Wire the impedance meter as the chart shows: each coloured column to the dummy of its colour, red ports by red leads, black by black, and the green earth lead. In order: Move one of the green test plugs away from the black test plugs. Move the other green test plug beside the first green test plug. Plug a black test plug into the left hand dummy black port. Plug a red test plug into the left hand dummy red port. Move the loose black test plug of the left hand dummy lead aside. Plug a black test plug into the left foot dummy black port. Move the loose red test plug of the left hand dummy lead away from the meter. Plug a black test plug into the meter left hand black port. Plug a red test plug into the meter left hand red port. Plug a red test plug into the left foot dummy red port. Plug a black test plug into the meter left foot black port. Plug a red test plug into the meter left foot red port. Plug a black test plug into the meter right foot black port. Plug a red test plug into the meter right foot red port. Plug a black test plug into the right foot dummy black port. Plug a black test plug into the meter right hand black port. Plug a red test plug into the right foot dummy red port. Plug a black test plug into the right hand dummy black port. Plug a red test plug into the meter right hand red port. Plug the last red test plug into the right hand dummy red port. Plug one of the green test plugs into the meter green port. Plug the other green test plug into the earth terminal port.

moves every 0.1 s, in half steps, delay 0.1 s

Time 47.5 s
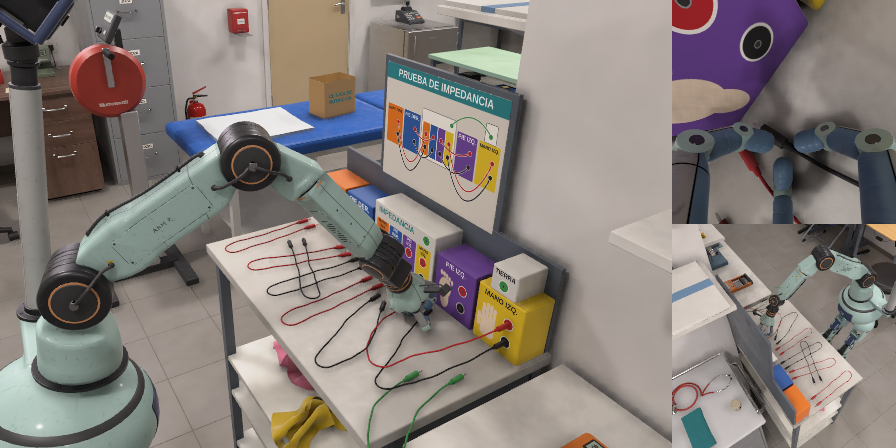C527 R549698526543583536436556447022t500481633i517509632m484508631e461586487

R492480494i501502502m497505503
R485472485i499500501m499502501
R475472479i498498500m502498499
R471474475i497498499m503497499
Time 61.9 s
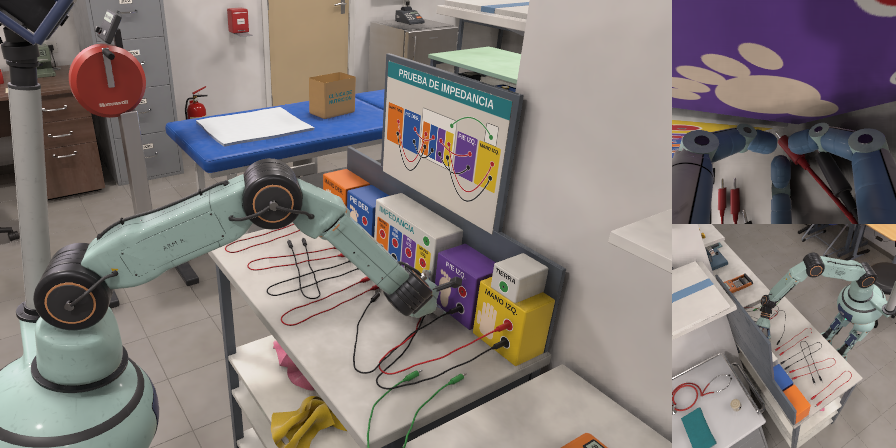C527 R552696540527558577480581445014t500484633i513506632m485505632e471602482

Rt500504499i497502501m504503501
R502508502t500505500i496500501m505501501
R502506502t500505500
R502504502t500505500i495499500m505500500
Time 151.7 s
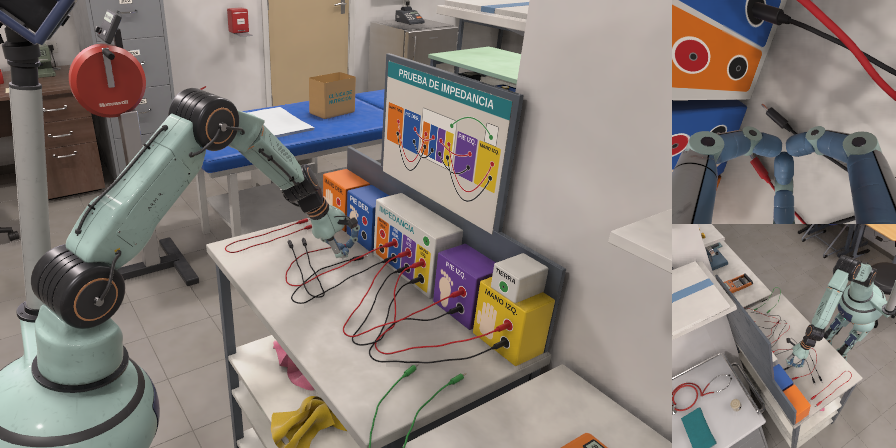C527 R505691585547586521421551466006t500489632i510506633m490506632e436580518

hold
R510508503502502498500t500494500i505503500m495503500
R520516505502504494500t500493500i506503500m494503500
R522522505502506494500
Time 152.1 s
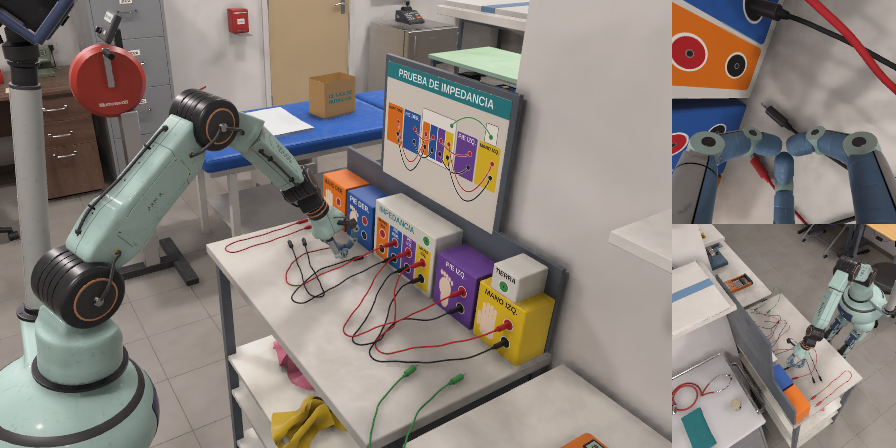C527 R507692585548585521422552467011t500486633i511507633m488507632e437582519

R518522505502504496500
R512520503502502496500i501501500
R508522502
R504520502
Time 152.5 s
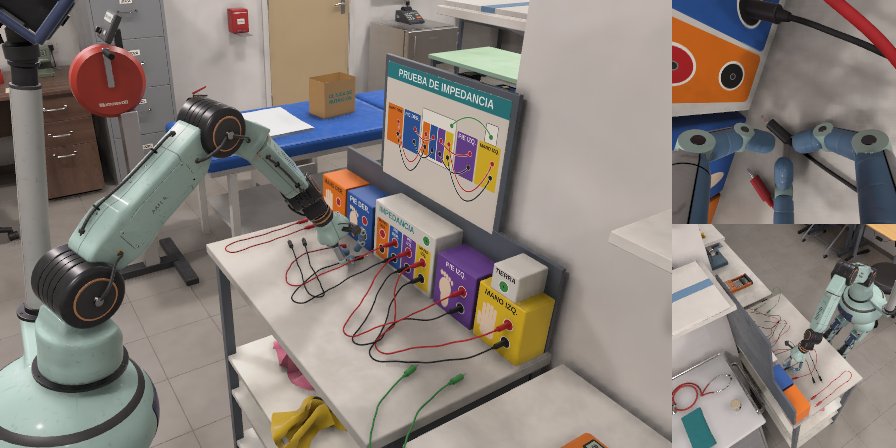C527 R510697586551583521422555470019t500482633i515509633m484509633e439586521

R504516502
R502510500
hold
Ri501502501
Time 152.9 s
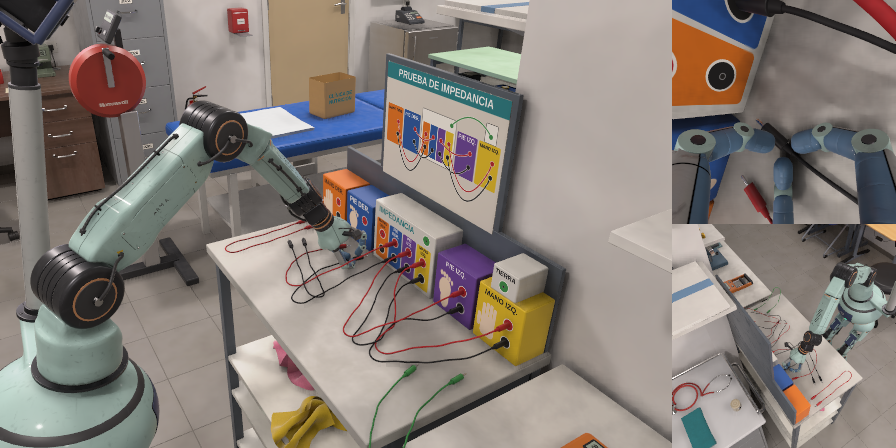C527 R510699586551583521423555470019t500482633i515507632m484508632e439587522

Ri501503501
Rt500505500i496500501m505499501
hold
Rt500505500i496499501m505499500
Ri495499501m505498500
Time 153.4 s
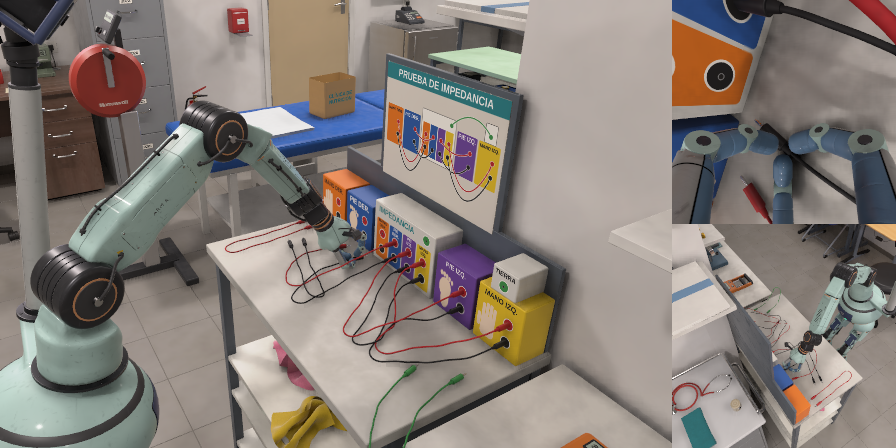C527 R511699586551583521423555470011t500486633i512506632m488506633e439587522

Rt500499500i495499500m505498500
Ri495498500m505498500
Ri495498500m501500500
Rt500501499i498500498m503500498
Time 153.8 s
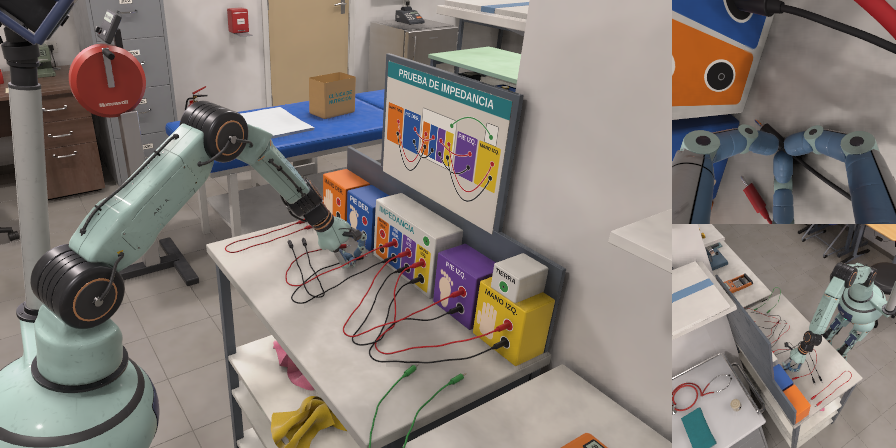C527 R511699586552583521423556470007t500485633i509503633m491504634e439587522

Rt500504498i495499496m505498496
hold
R500504500
R500498500
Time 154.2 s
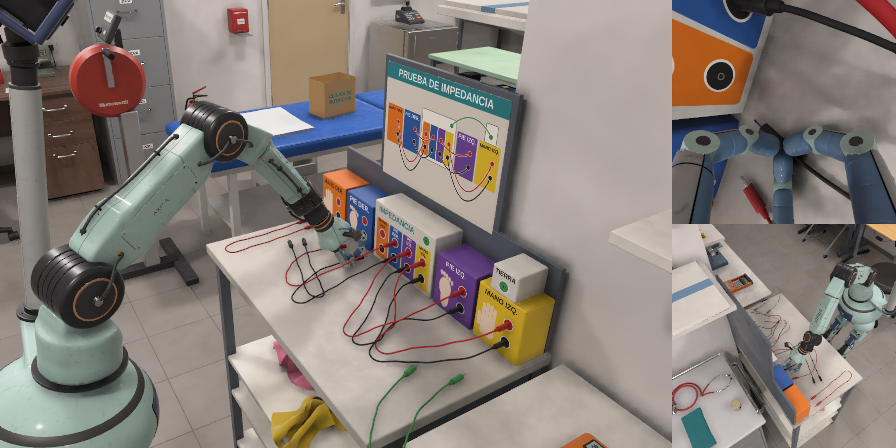C527 R511699586552583521423556470006t500487631i509503633m491504633e439587522

R500488500
R500472500t500501500m506498496
R500460500t500500501m505499497
R500472500t500499501
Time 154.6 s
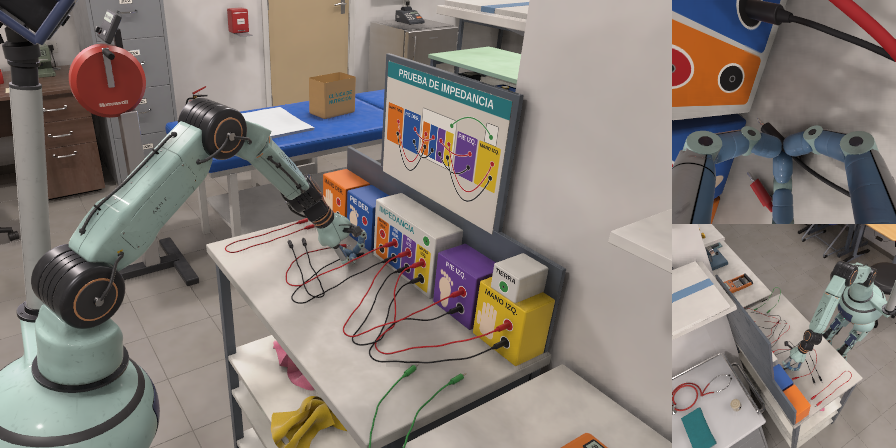C527 R511694586552583521423556470005t500488631i509503633m491504633e438584520

Rt500501500i495499497m505498497
hold
hold
R485488511500494492500
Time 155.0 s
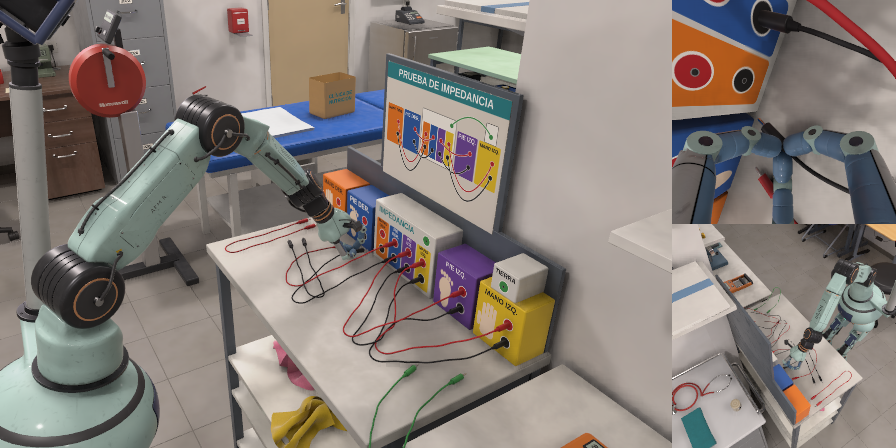C527 R511693586551583521423556470005t500489631i509503633m491504633e438584520

R471480525501486484500
R466482534503484484500
R472492537505484486500
R490500534504488490500
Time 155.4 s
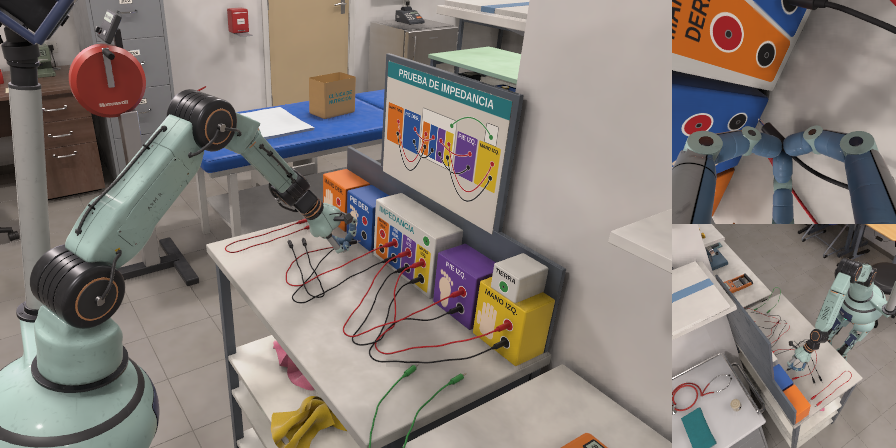C527 R505689593558576529433564463005t500489631i509503633m491504633e434581521

R505506528502492494500
R507506516
R504502506
hold
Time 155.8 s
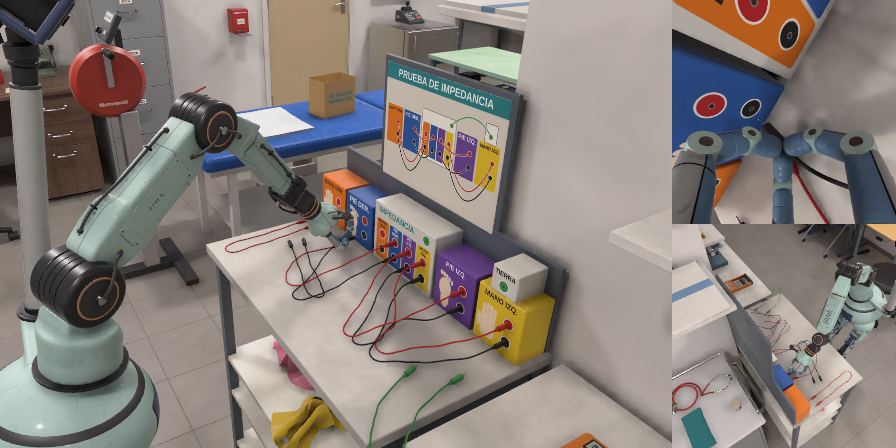C527 R506690597559575531436567461005t500489631i509503633m491504633e434584523

hold
R506498500502498500500
R512498503
R516498503502498502500
R514500503
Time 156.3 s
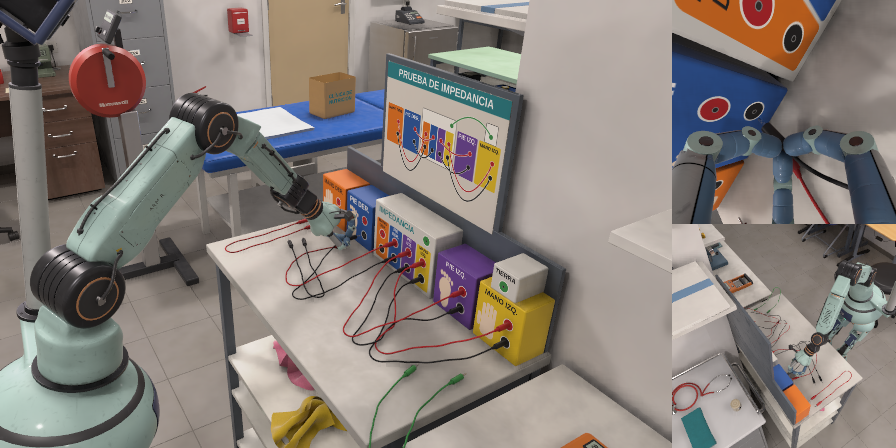C527 R507689597558574533436567461005t500489631i509503633m491504633e435584523

R512502507500498500500
R509506510
R508504508
R506498504
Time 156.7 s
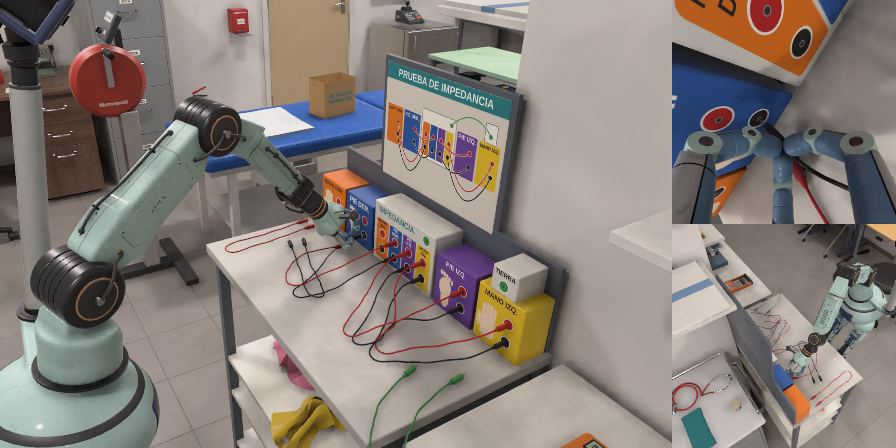C527 R510690599557575533436566461005t500489631i509504633m491504633e436586524

R504498500
Rm506498497
Ri494498496m506498496
Rt500502500m507497496
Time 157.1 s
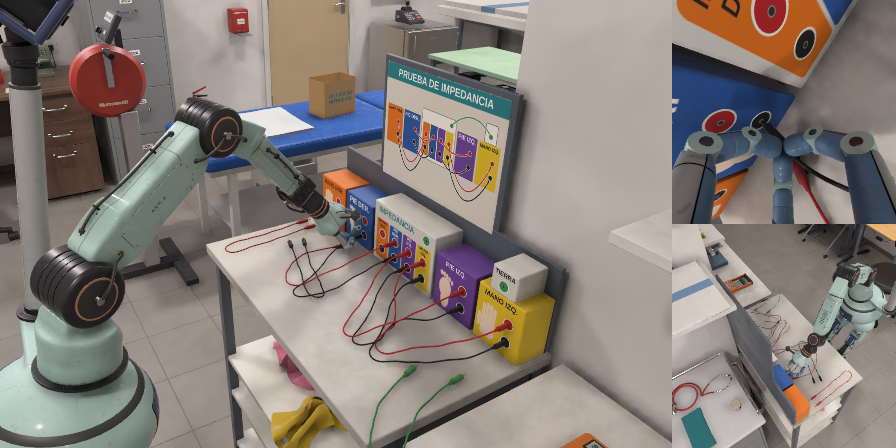C527 R510690599558575533436567461004t500489631i509504633m491504633e436586523

R502500500i493497496
R508500504
R512500507t500502499
R516500509m508496495
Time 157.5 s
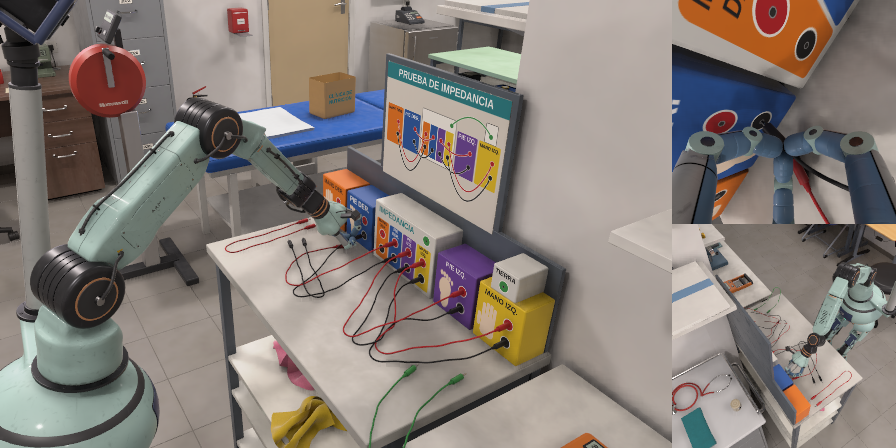C527 R511690599558575533436567461004t500490631i509504633m491505633e437587524

R517500511
R517500511i492496495
R516502509
R512500505
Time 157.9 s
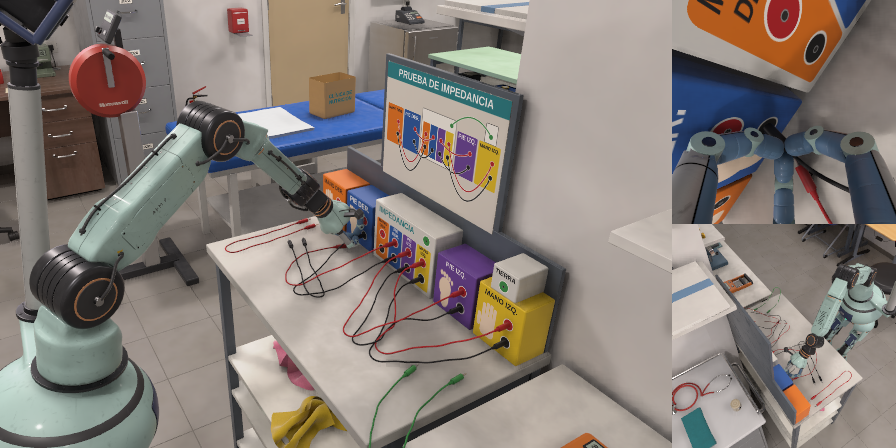C527 R512690601557575533436566461004t500491630i509505633m491506633e438588524

R506502502
R502502498
R498502496
hold
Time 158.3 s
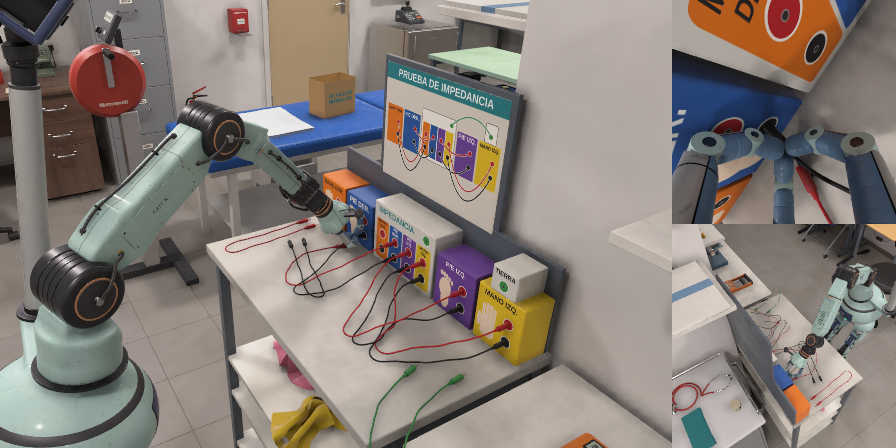C527 R512690600557575533436566461003t500491630i509504633m491505633e437587524

R500500498
hold
Rt500501500
hold
Rt500499500i496500496m505499496
Rt500495502i501503498m500502498
Rt500493502i505505499m496504499
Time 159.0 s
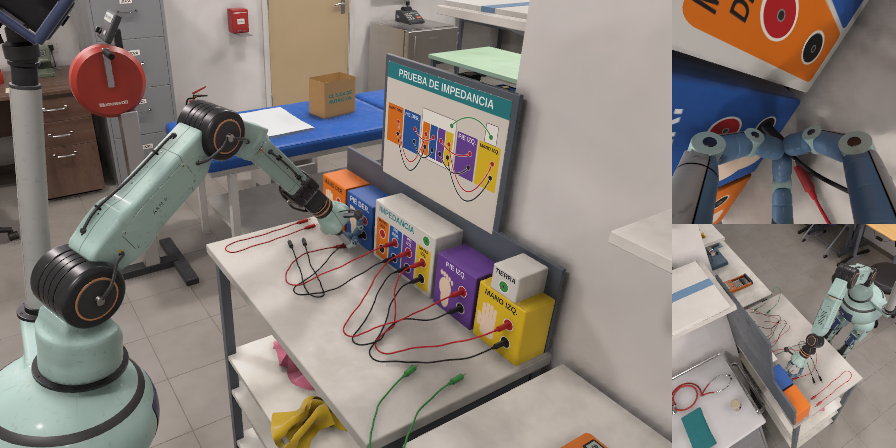C527 R512690600558575533436566461003t500491630i508503633m491503633e437587524

Rt500493503i506505500m495505500
hold
Ri502501501
hold
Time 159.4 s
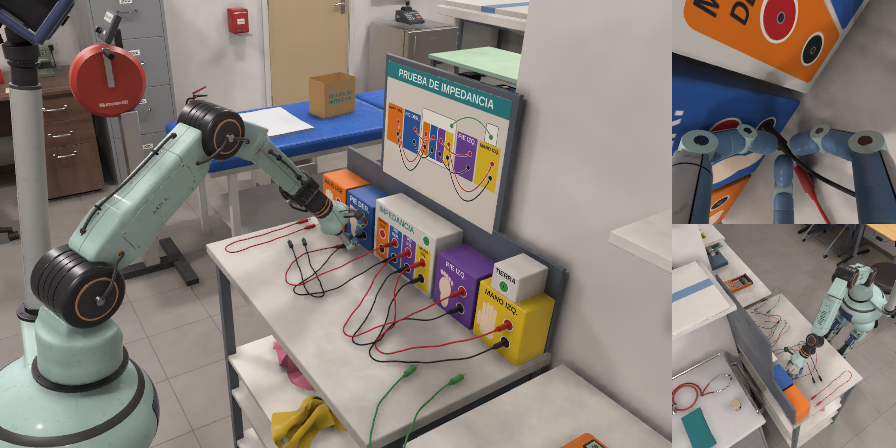C527 R512690600558575533436566461016t500484633i514508633m486508633e437587524

R496498500m501500500
R482488491m501500500
R469478482
R463472478
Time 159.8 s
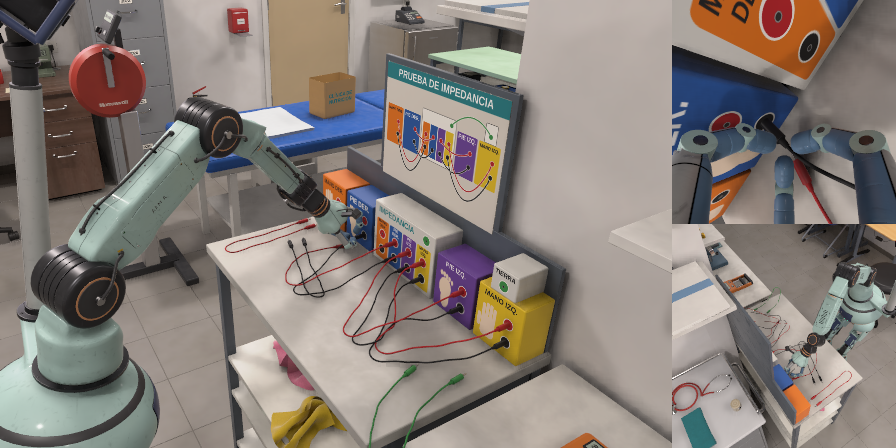C527 R509687598558575533436567461016t500483633i514508633m486508633e435584522

R463474478
R477486487
R492496496
hold
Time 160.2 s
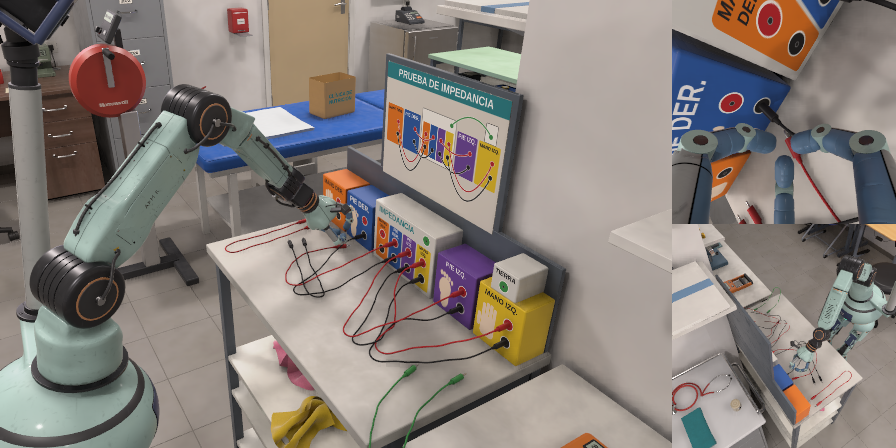C527 R504684595558574534437567461016t500483633i514508633m486508633e432579520

hold
R480496501498482500500t500501499i498499499m501499499
R458494504498462500500t500504498i496498497m504497497
R440496503496448504500t500501499i499499499m501499499
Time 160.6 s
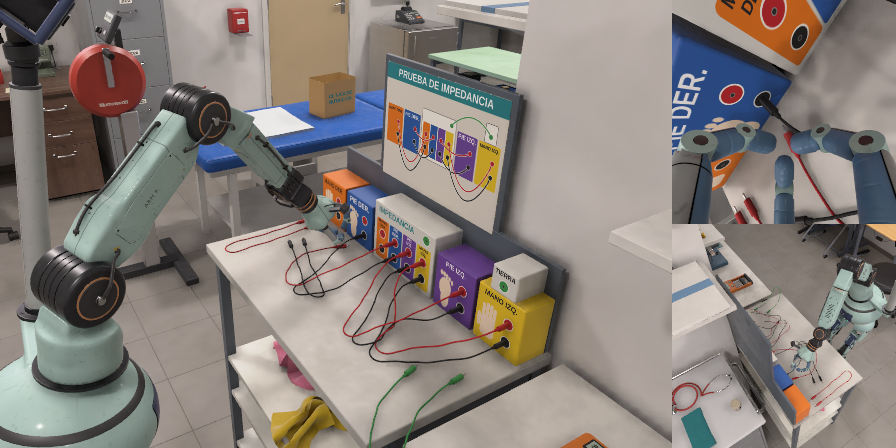C527 R500683596553575540443567452014t500484632i512507632m487508632e431576518

R430504502492442506500t500502499i497498498m503498498
R424510504494436510500t500503501i498499502m502499502
R422516504495434512500t500501500i499500500m501499500
R426520504492436508500t500503498i497498498m503498498
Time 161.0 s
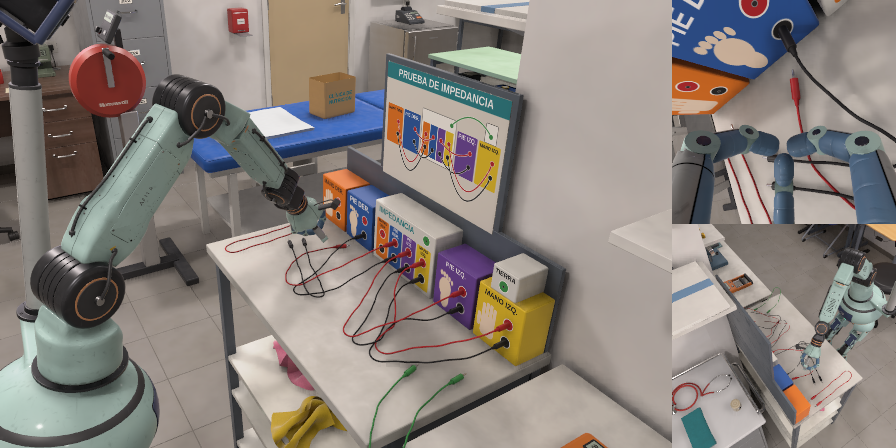C527 R483685597527579555467561428008t500488632i510506632m490506632e431572513

R428524506488442503500t500501500i499499500m501500500
R438526503486448503500t500502499i497498499m503498499
R452526500486458505500t500499501i501501501m499501501
R472516499490476505500t500502500i498499499m503498499
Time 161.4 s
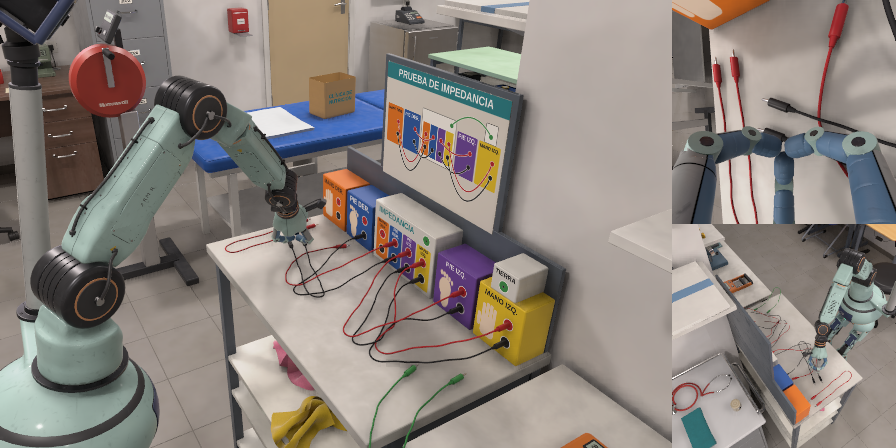C527 R469690598504585553496553415004t500489631i508504631m492505631e432574515

R490506499496492502500t500500502i502501502m499501502
Rt500500501
hold
R502500502502498502500t500494500i506503500m494503500
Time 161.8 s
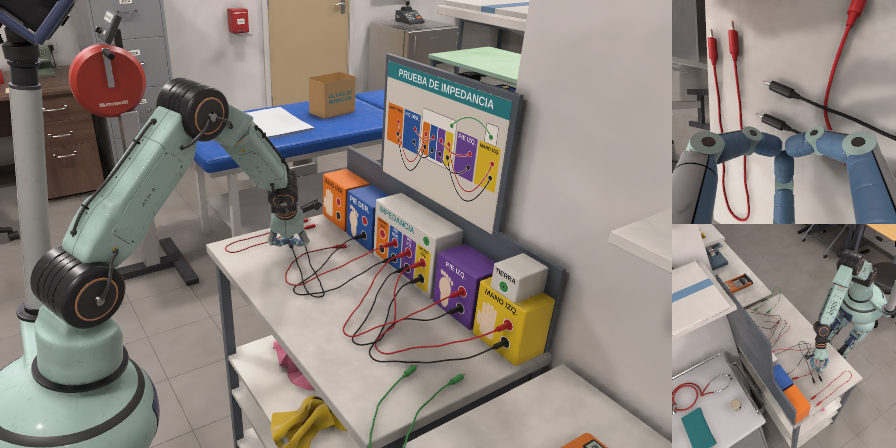C527 R468691598502586551498551414005t500489633i509505633m491505633e432574515

R503506510504492502500t500493500i506504500m493504500
R503514516504486500500
R501520518504484500500
R501520518506488500500
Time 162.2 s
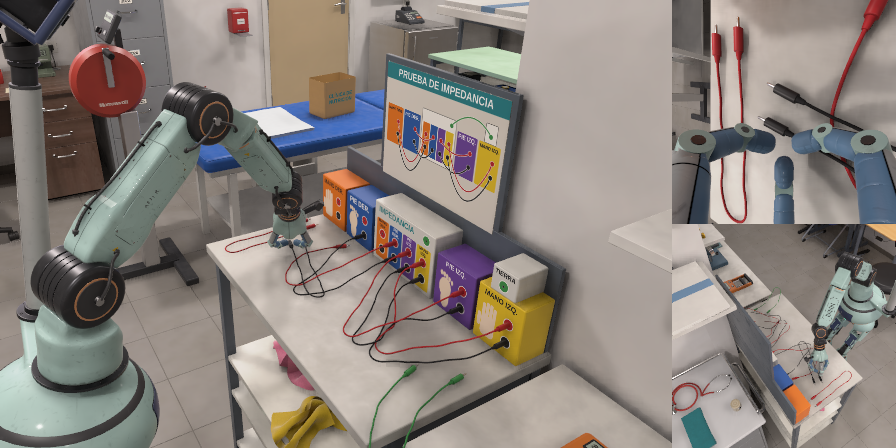C527 R468693601496585553505553416019t500482633i515509633m485509633e434578517

R501522512504492500500
R502522508502496500500
R500518506
R500516504
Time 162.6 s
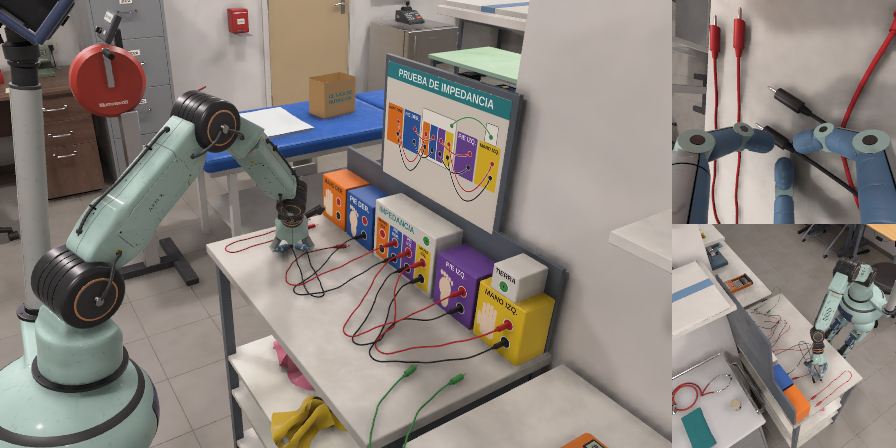C527 R468698603494584554509555417020t500482633i515509632m484509633e436582520

hold
R500508500i501501500
Ri501502501
hold
Rt500505500i497500501m504499501
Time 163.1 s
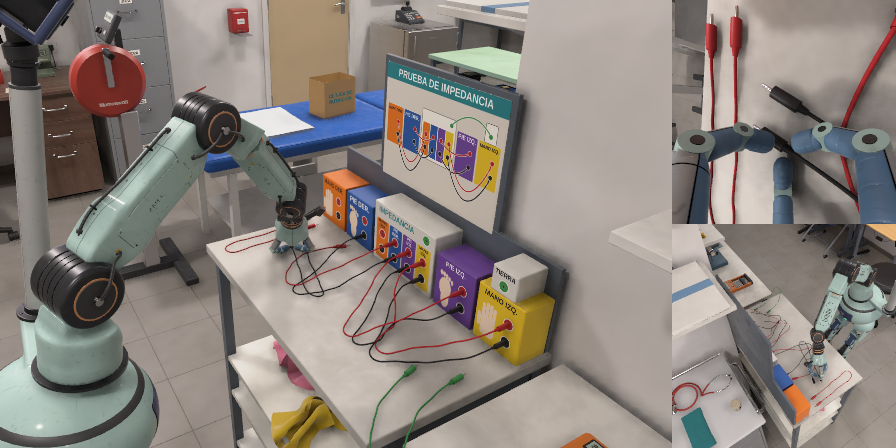C527 R468698603494584554509555417019t500482633i515507632m484508632e437582520

Ri496499501
Rt500505500
Rt500502500i495499500m505498500
Rt500499500i495499500m505498500
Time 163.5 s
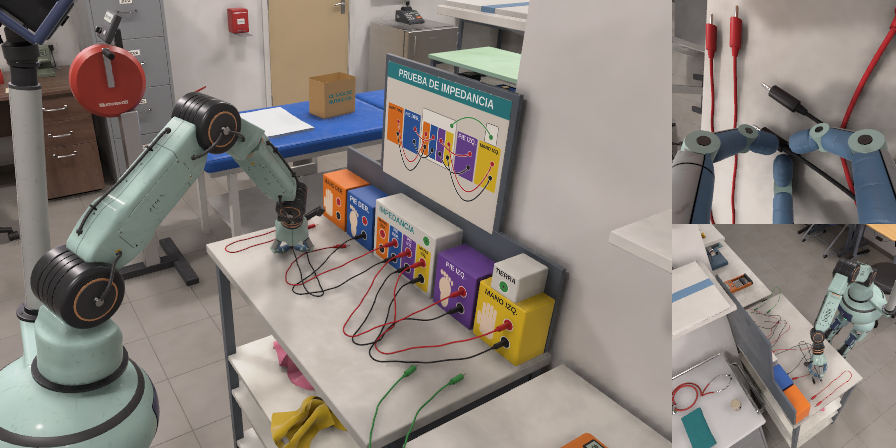C527 R468698603494584554509555417012t500486632i512506633m488506633e437582520

Ri495499500m505498500
Ri495498500m501500499
Rt500501500i498500499m503499498
Rt500504499i496499497m506498496
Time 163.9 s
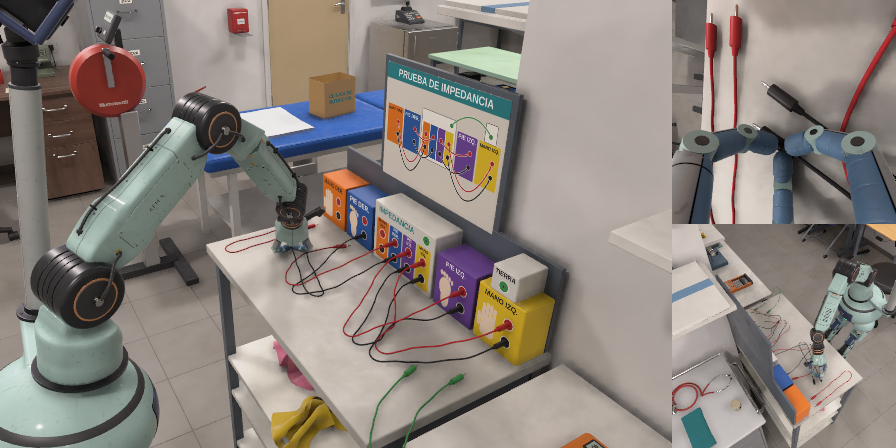C527 R468699603494584555508555417008t500485632i509504633m490504633e437583520

Rt500504498
R500504502i496499497
R500498502m507497496
R500490500t500503499i495498496m507497495
